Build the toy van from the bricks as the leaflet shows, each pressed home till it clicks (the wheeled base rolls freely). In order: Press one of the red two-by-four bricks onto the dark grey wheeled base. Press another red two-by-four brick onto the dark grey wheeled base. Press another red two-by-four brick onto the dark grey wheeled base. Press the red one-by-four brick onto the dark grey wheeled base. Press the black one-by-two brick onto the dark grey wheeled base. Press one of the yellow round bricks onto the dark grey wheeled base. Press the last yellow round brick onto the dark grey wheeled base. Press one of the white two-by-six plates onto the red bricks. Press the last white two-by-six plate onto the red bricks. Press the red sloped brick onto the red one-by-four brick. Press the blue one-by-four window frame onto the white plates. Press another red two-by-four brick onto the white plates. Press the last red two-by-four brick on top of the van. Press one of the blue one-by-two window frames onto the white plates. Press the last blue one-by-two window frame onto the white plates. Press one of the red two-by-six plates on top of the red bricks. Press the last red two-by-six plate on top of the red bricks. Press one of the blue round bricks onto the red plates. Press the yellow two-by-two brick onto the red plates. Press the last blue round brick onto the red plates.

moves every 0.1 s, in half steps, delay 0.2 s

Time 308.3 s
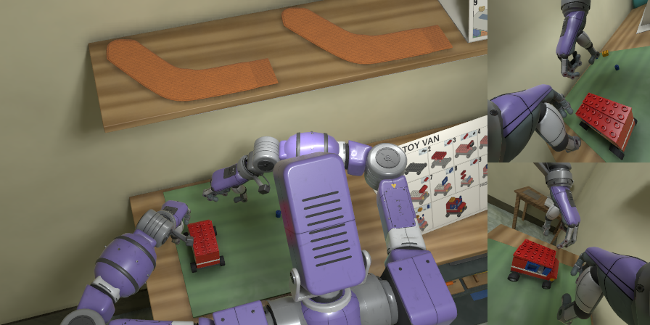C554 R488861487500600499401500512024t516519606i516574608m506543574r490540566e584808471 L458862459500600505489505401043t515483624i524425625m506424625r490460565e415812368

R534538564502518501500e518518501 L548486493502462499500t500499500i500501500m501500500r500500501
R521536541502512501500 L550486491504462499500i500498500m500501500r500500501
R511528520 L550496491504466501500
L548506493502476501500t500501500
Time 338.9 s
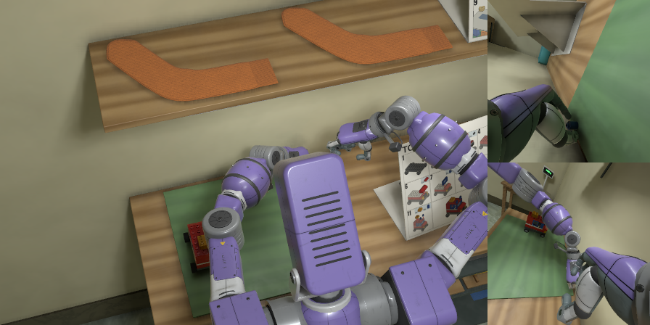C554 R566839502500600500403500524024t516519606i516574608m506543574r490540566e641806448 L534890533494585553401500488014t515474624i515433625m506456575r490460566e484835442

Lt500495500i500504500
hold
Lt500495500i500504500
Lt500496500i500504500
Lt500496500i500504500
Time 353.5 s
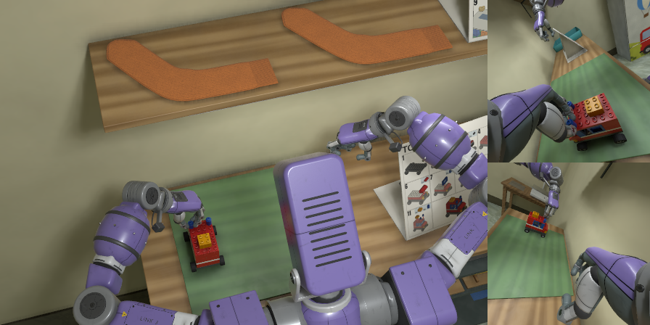C554 R567839501500600500403500524024t516519606i516574608m506543574r490540566e641806448 L461863465502600500413501451007t515464624i523442625m506442625r490457556e418824386

hold
hold
L501512498
L501506498
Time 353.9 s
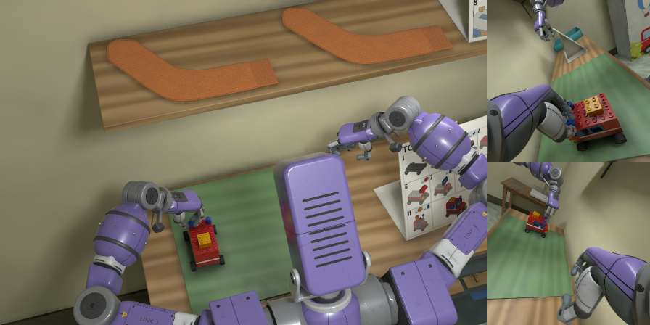C554 R567839501500600500403500524024t516519606i516574608m506543574r490540566e641806448 L460863465502600500413502451007t515464624i523442625m506442625r490457556e418824386

hold
L502506501
hold
hold
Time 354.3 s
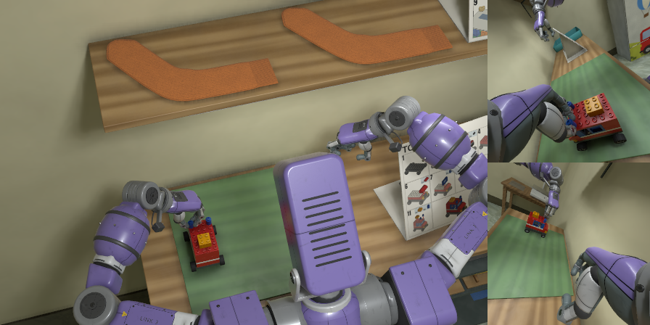C554 R566839501500600500403500524024t516519606i516574608m506543574r490540566e641806448 L461863465502600499413501451007t515464624i523442625m506442625r490457556e418824386

L499498502t501486496i499506498
L499492502
Lt501488496
L501498502
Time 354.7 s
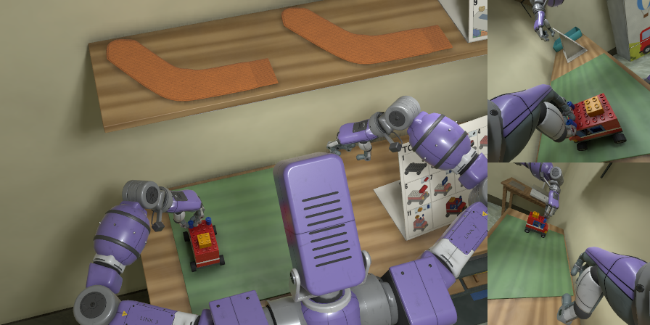C554 R566839502500600500403500524024t516519606i516574608m506543574r490540566e641806448 L460862465502600499413501451007t515464624i523441625m506441626r490457556e418824386

L499504502
L500506500
hold
hold
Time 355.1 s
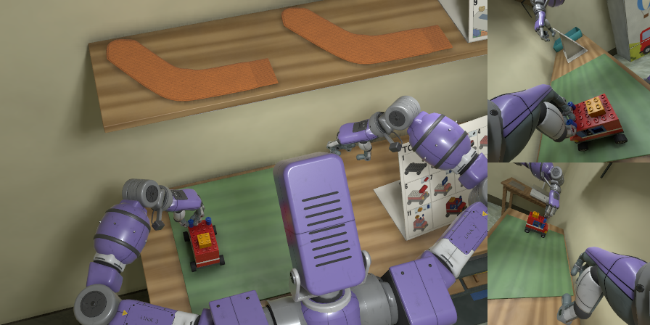C554 R566839502500600500403500524024t516519606i516574608m506543574r490540566e641806448 L460863466502600499413501451007t515464624i523441625m506442626r490457556e418824387

hold
L500502500
L499506502
L499506502
L500508500
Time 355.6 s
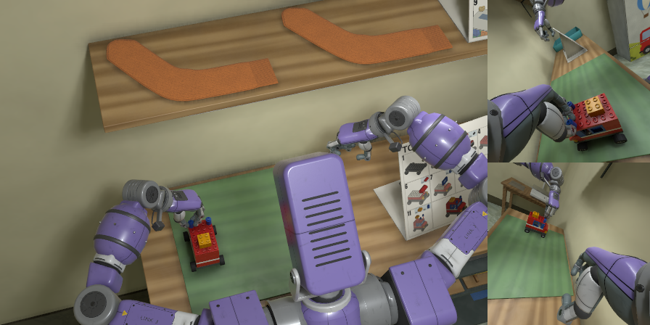C554 R566839502500600500403500524024t516519606i516574608m506543574r490540566e641806448 L460863465502600499413501451007t515464624i523441625m506442625r490457556e418824387

L500510500
L500510500
hold
hold
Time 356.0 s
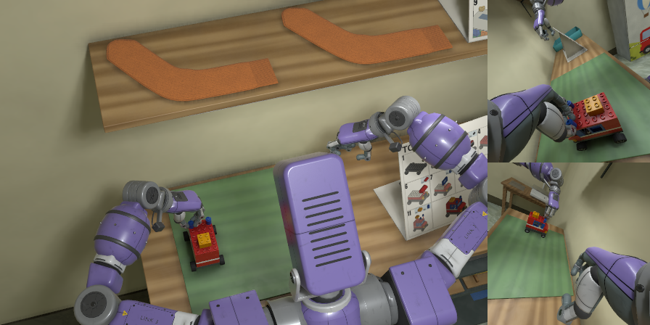C554 R566839501500600500403500524024t516519606i516574608m506543574r490540566e641806448 L460864466502600499413501451007t515464624i523442625m506442625r490457556e419824387

L500504500
L500500500
hold
hold
hold
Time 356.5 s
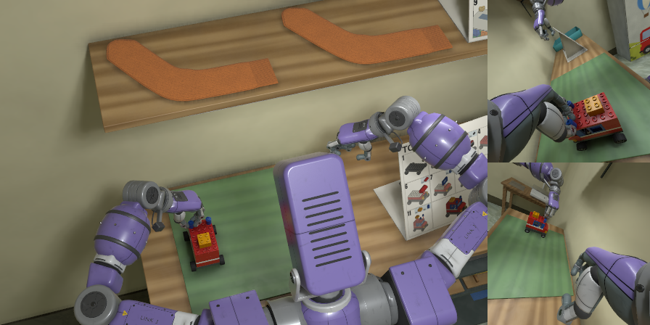C554 R566839502500600500403500524024t516519606i516574608m506543574r490540566e641806448 L460864466502600499413501451007t515464624i523442625m506442625r490457556e419824387

Lt501491498i499504499m500505498
Lt500497499i500501499m500502499
Lt500501500i500499500m500499500
Lt500501500i500499500m500499500
